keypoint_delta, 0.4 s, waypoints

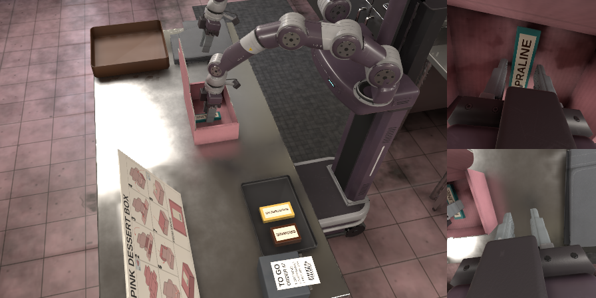R -63 925 1324, -26 96 -12, -22 6 97, 30. L -46 1061 1087, -17 99 -4, -21 0 98, 46. Base. Camera 1086, 1 76 65, 100 -1 0

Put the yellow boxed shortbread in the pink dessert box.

R501500500499499501499499501 L513422480499499505501499496 B500500500
